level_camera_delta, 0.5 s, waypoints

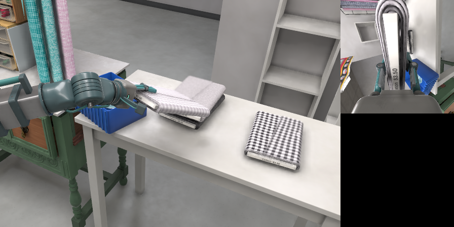R -37 506 817, 63 44 64, -31 90 -32, 34. Base. Camera 776, 3 57 82, 100 -6 0

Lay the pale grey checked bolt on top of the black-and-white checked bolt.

R673560497519482484466 B500499500
